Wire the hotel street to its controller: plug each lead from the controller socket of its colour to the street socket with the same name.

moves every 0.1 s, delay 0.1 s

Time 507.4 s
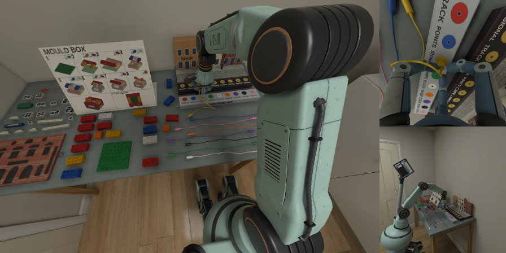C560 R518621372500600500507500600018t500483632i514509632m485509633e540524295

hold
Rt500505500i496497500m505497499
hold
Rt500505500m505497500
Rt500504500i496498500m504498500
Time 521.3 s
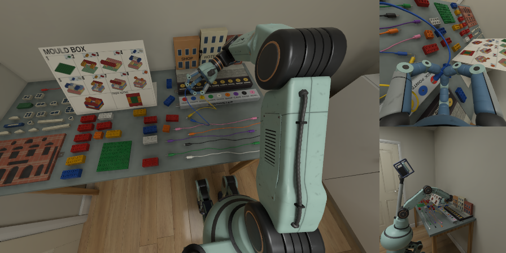C560 R500606362425551459442477578005t500487631i506507630m494508630e550537309

R500529503
R500517500t500516489i485488485m515487484
R500510500
R500505500
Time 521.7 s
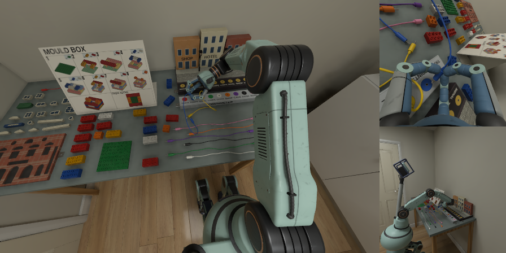C560 R500618366423550459443476578005t500487631i506506630m493508630e550545315

R500502500
Rt500513492i489490489m512489488
Rt500512493i491491491m510490490
hold
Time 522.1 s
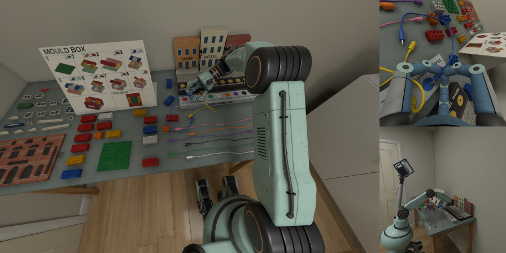C560 R500619366423550460443476579005t500487631i506507630m493508630e550546315

hold
hold
hold
hold
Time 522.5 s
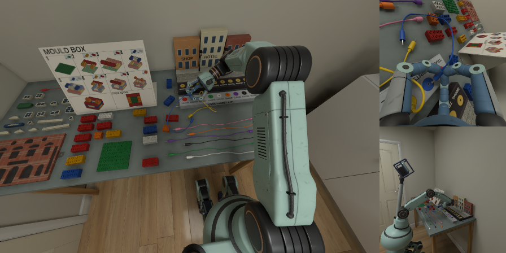C560 R500619366423550460443476579005t500487631i506507630m493508631e550546315

hold
hold
hold
hold
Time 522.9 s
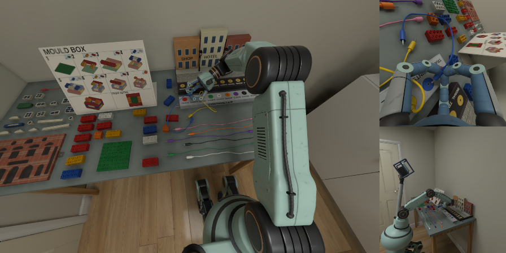C560 R500619366423550460443476579005t500487631i506507630m493508631e550546315

hold
R503502499
R505504498
R504505499
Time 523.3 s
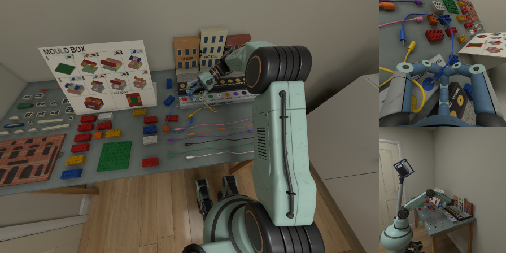C560 R500620365423550460443476579005t500487631i506507630m493508631e550546315

R501504501
R499503501
R498502501
R500503501
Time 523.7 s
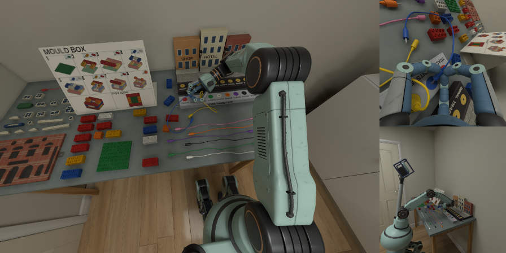C560 R501621365423550460443476579005t500487631i506507630m493508631e551547315

R501503501
hold
R501501500
hold
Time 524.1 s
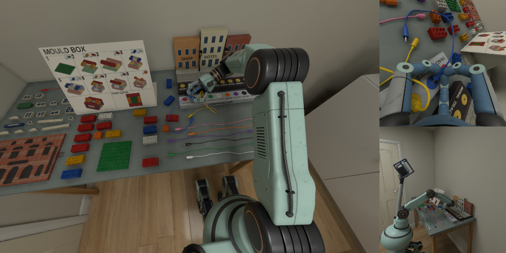C560 R501622366423550460443476579005t500487631i506507630m493508631e551548316

hold
R502501502499501498500t500513492i489490489m512489488
R504501504497502496500m511489489
R506501506497503495500t500512493i490491490m510489490
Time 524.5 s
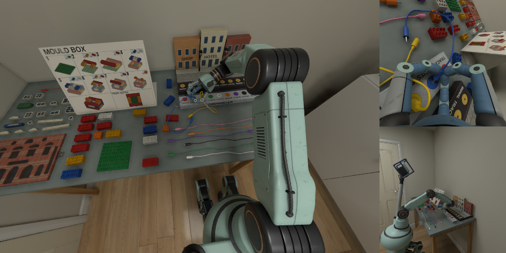C560 R502622366424550460443477579005t500487632i506507630m494508631e551548316

R507502507497504493500i490491491m509490490
R507502507498504491500t500511494i490492492m508490491
R506503507500503490500i490492492m506490492
R506504506501503488500t500510494
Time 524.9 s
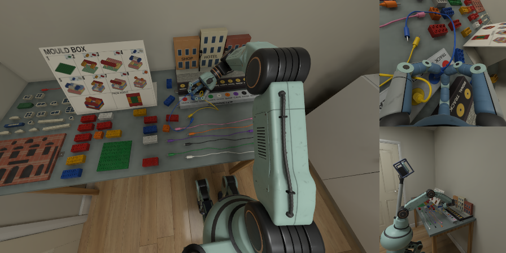C560 R504622368427556461445486583006t500487632i508507631m495509631e551547316

R504503504502503488500i491492493
R502502502505501489500m506491493
R501503501506499490500i492493494
R500503501506499491500
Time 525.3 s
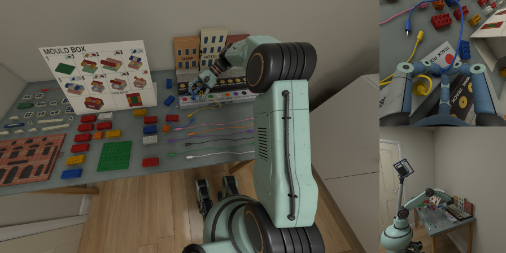C560 R505623370436568466446491584006t500486633i507507631m496509631e549543313

R500504501505499493500
hold
hold
hold
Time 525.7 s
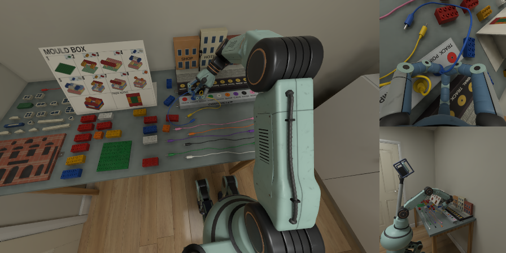C560 R505623370443576470444491583006t500486633i507506631m496509631e547539311

hold
R500501501t500511494m505491494
R500501501501500499500t500507495i496495496m502493496
R500500500502500496500t500501498i502499500m495497500
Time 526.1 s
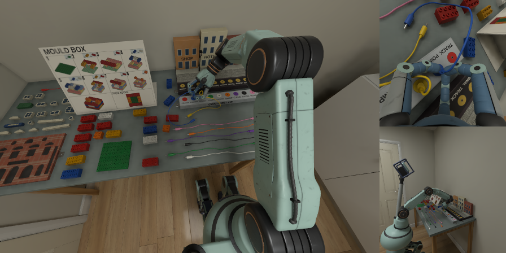C560 R505623370443576470444491583006t500486633i507506631m496509631e547539310

R500500500504500492500t500497499i507502502m490500501
R499498499509500483500t500497499i508502502m489500502
R499496498513500475500t500497499i508502502m491501501
R498493497516499470500t500499500i504501501m496500501
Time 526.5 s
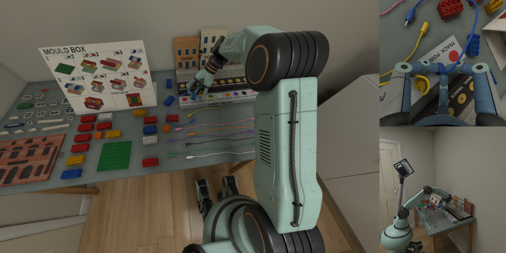C560 R506624370454585475443493582014t500484633i512508632m488509632e545535306

R498493498516499469500i501501500m499500500
R498493500514500475500i499500500
R499495500509500484500
R500497500505500492500
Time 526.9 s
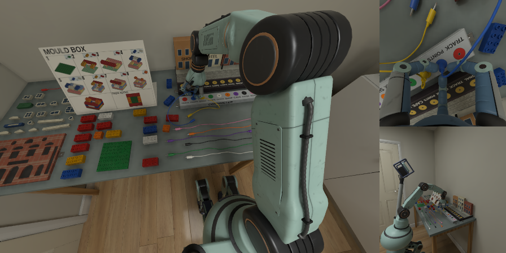C560 R506621370492600496441499581020t500483633i516509633m484509633e537526296

R499499500502500497500
hold
hold
hold
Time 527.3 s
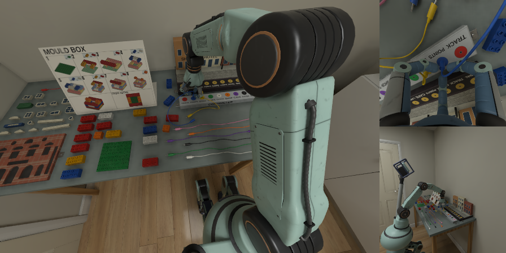C560 R506621370500600500441500581019t500483633i515509633m484509633e535525295

Rt500505500i496498500m504497500
hold
Rt500505500i495497500m504497500
Rt500504500i495497500m505498500
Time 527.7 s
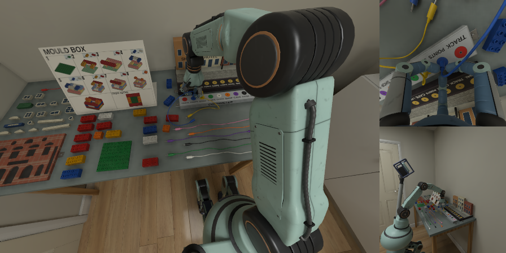C560 R506621370500600500441500581013t500486633i513507633m487507633e535525295

Rt500504500i495497500m505498500
Rt500505500i495497500m505498500
Rt500505500i495497500m505497500
Rt500499500i495497500m500499500
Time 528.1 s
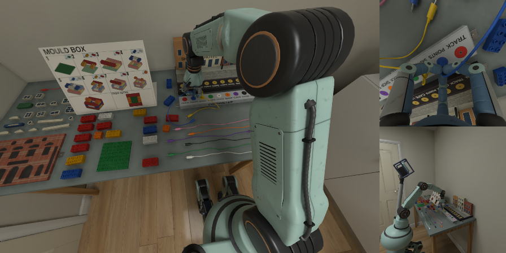C560 R506621370500600500441500581002t500491633i507504633m492505633e535525295

Rt500504497i494497495m506496495
Rt500505497i494497495m507496495
Rt500506497
Rt500506497i494496495m508495495
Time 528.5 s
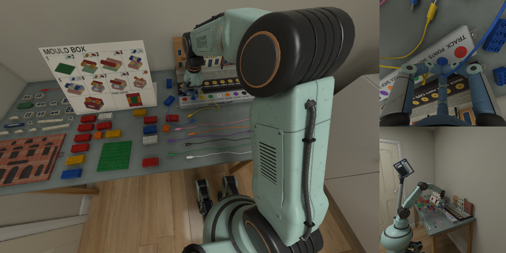C560 R506620370500600500441500581000t500491633i506503634m492505633e535525295

R500502500t500506496i493496494m508495494
R500503500t500507496i492495494m509494494
R500505500i491495493m510494493
R500508500t500508495i491494492m510493492
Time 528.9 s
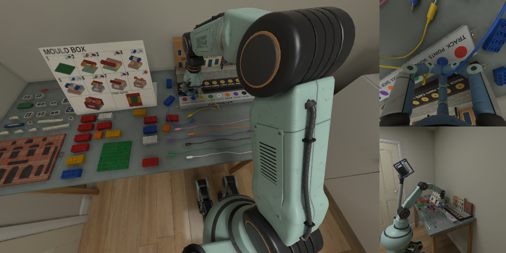C560 R506621370500600501441500581000t500492633i506504634m492505634e535525295

R500510499i490494492m511493492
R500512499t500509494i489493491m512493491
R500514500
R499515500t500510494i488492490m513492490
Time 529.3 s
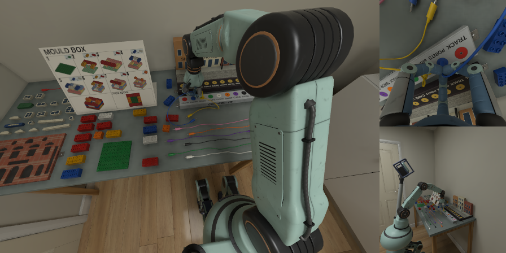C560 R506622370500600501441499581001t500492632i506504633m492505633e535525295

hold
Rt500511494i486492489m515491489
hold
Rt500512493i485491488m516490488
Ri484491487m517490487
Rt500513492m518489486
R499506500i483490486
R499500501t500514491i482490485m519489485
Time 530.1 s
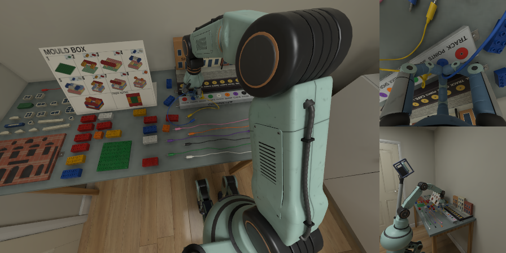C560 R506622370500600501441499581001t500492632i507504632m491506633e535525296

R499499500i482489484m519488484
R500500500t500515489i481489482m520488482
R500500500
Rt500515488i480488481m521487480
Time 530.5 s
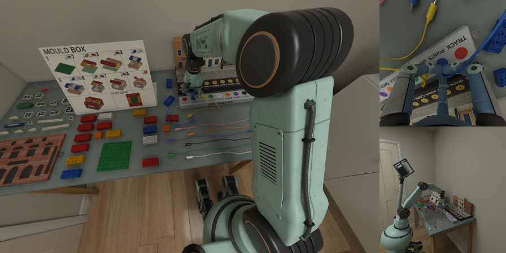C560 R506621370500600500441500581001t500492633i506504634m491505634e535525295

Rt500516487i480488480m522487479
Ri479488479
Rt500517486i479488478m523487478
Ri478487477m523486477
hold
Rt500518484i477487475m524486475
hold
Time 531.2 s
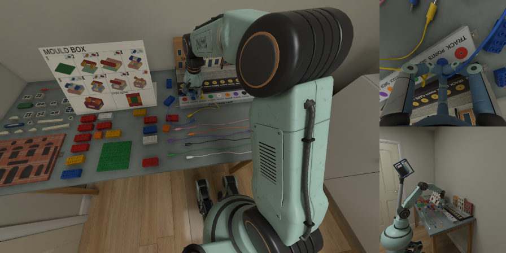C560 R506621370500600500441500581000t500492633i506504634m492505634e535525295

Rt500519484i476486474m525485474
Rt500518484i477487475m524486474
Rt500509490i487492485m515491484
Rt500493498i503502495m499500494
Rt500485500i513507499m489506499
Rt500484502i515509501m487507500
Rt500490501
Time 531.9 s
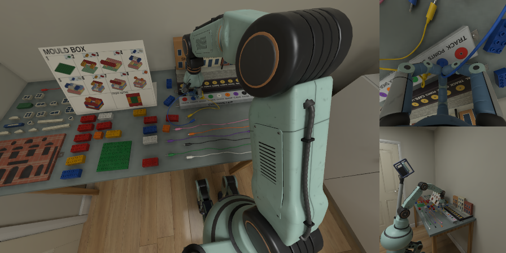C560 R506622370500600500441500581008t500486631i509505630m490506630e535525295

Rt500497500i505503501m496503501
Rm499501500
hold
hold
R500498500
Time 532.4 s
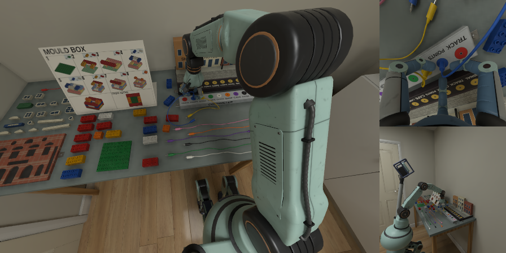C560 R506622370500600500441500581031t500477633i520512633m480512632e535525295

R500495500
R500491500
R500484500
R500478500
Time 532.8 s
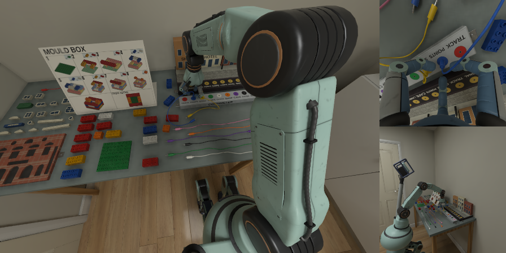C560 R506619369500600500441500581031t500477633i520512633m480512632e535524294

R500473500
R500473500
R500479500
R500487500
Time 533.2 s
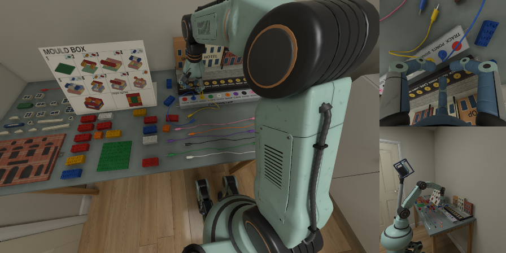C560 R506608370500600501441500581031t500477633i520512633m480512632e536522292

hold
hold
R500500500
hold
R506500498500501500500t500501500i499499500
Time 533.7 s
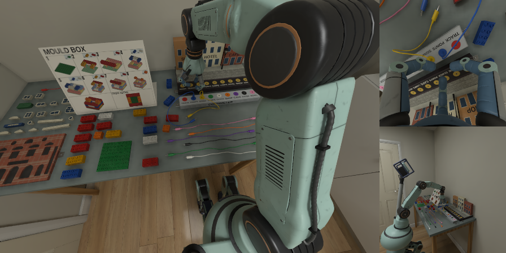C560 R506605369500600500441500581031t500477633i520512633m480512632e537521291

R524500491500503500500t500507497i491495495m508495496
R543500485500505500500t500501500i498499500m502499500
R556500480500508500500t500508496i490494494m510494494
R559500479500510500500t500500501i500500501m500500501
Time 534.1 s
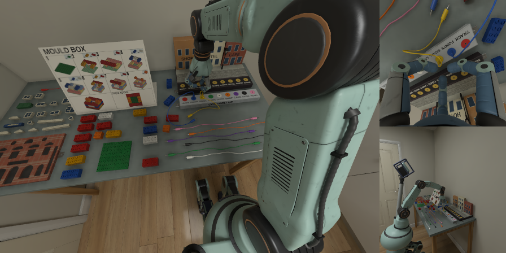C560 R516605366500600500445500583021t500481631i516509630m484509631e541517286

R559500478499512500500t500506497i492495496m508495496
R559500478499513500500t500497503i505503504m496502504
R560501478499513499500t500497502
R560501479500512499500
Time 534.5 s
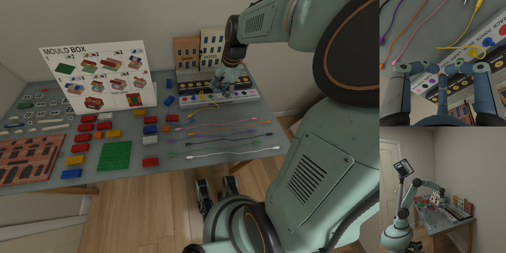C560 R542605357499600500460499592012t500484630i511506629m489507629e550510276

R560502479500512499500m497502501
R558507480500512499500
R551519481499510499500
R544529484499508499500
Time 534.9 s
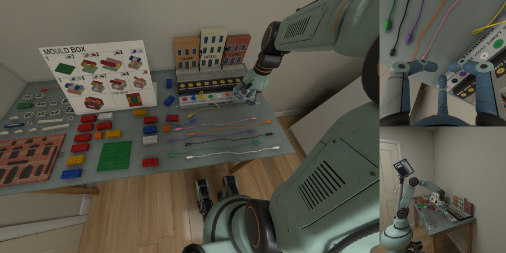C560 R567607348499600501477499597023t500480633i517510633m483510632e554507270

R531531489500505499500
R520527493500503499500
R509519497
R502512500
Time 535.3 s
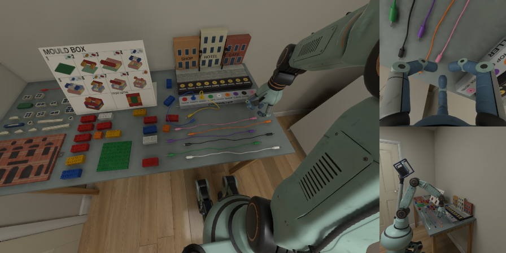C560 R582619342499600500486500599024t500480633i517510633m483510632e558509273

R499507500
R500504500
R500501500
hold
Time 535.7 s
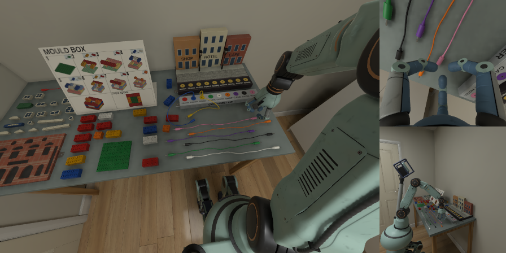C560 R583623342500600500486500599024t500480633i517510633m483510632e559510275

hold
R500507500
R500515500500499500500
R500518501500498500500
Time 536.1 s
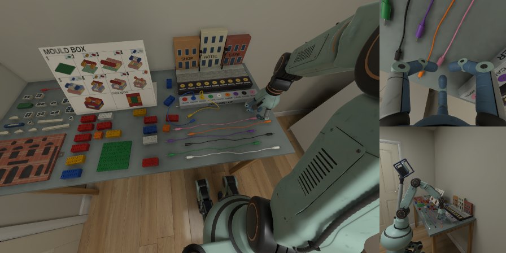C560 R583625342500600500486500599024t500480633i517510633m483510632e559510276

R500518501
R500517500
R500516500
R500513500
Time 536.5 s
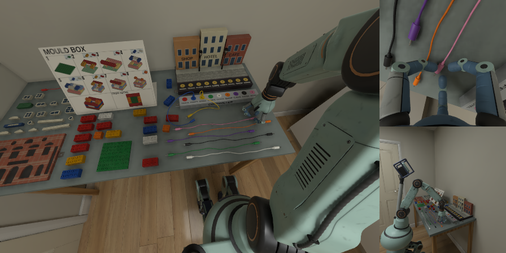C560 R583633342500600500484500599024t500480633i517510633m483510632e560513280

R500510500
R500505500
hold
R500502500
hold
Rt500505501i496498501m504498501
Rt500505500
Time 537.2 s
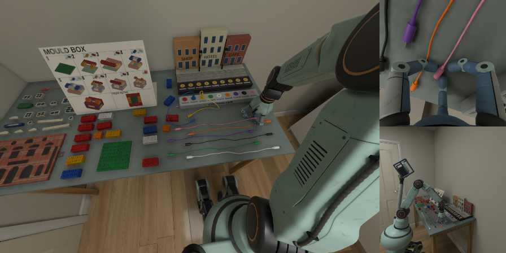C560 R583636342500600500484500599023t500480632i517510632m483510632e561514283

Rt500505500i496498500
Rt500500499i499500500m501499500
Rt500502499i496498498m504498498
Rt500504497i494496496m506496496
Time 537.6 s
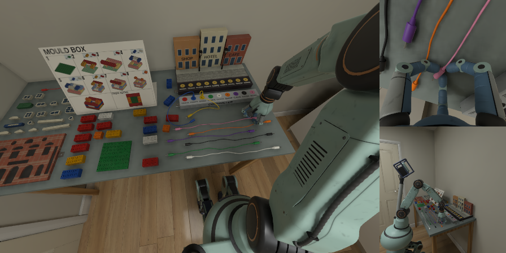C560 R583636342500600500484500599016t500485632i514508632m486508633e561514282

R500501499t500505498i493496496m507496496
R500497500t500505498
R500493500
R500489500t500505497i497497498m504496497
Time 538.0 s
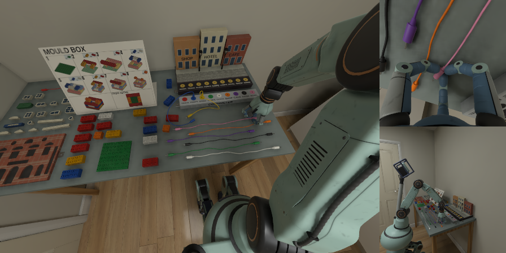C560 R582635342500600500484500599009t500485632i509507630m490508631e561514282

R500487500
R500484500
R500484500
R500490500
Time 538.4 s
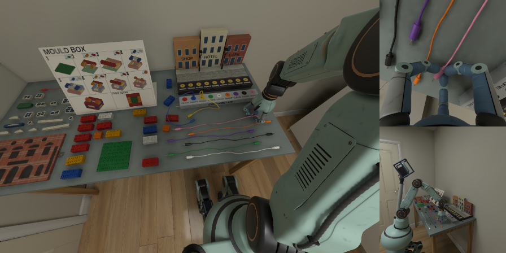C560 R582630342500600500484500599009t500486632i508507630m491508630e560512279

hold
hold
hold
R500484500500500502500t500509495i493494494m508493494
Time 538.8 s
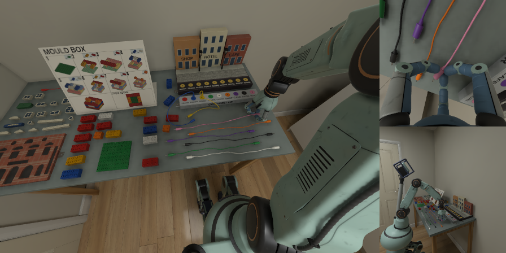C560 R582627342500600500484500599009t500486632i508507630m491508630e559511278

R500468501501500505500t500514491i487490488m514489488
R501459506502501512500t500516489i486489486m515488485
R502457513503502519500i486488487m514487486
R502467522504502522500t500516490
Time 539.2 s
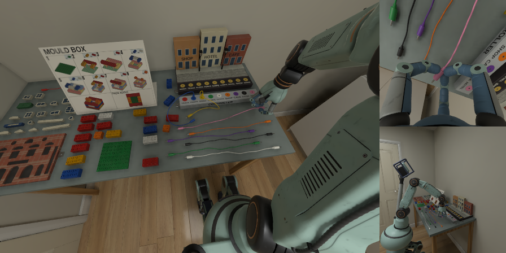C560 R582613344488599502486496599006t500487631i507507629m494508630e559509273

R501478530505502523500i486488486
R500487534505502524500
R501493535504502524500
R501496535504502524500
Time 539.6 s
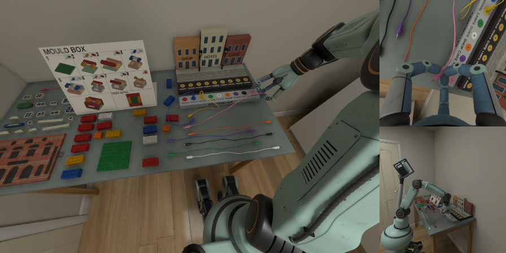C560 R582604356456589509491486599005t500487631i506507630m494508630e567513280

R502498536504502525500
R502499538504502525500
R503504538504502523500
R503519534504502521500
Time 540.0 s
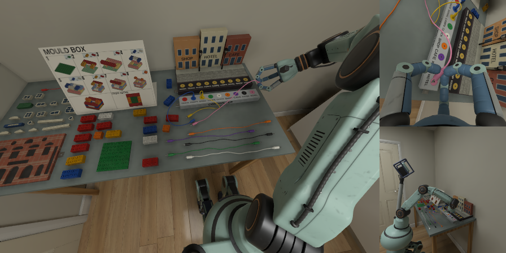C560 R581602372428568514500479598005t500487631i506507630m494508630e580527294

R502533528503502519500t500515490i486487485m513486484
R502538517502501513500
R500535507
R499523501t500514492i488488487m512487487
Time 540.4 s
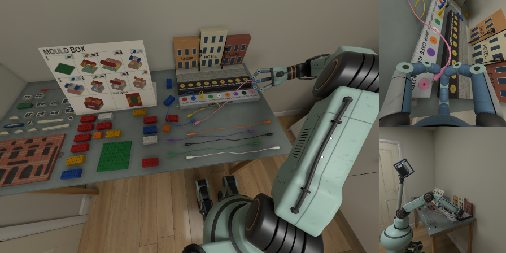C560 R582614382415550517506476597005t500487631i506507630m494508630e590545306

R499513499t500510494i492490491m508489490
R500506499
R500503500t500511494
hold
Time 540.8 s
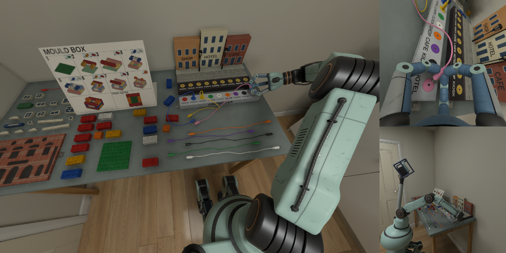C560 R582619382415550518506476597005t500487631i506507630m494508630e591548308

hold
R503503499
R505506498
R503505498
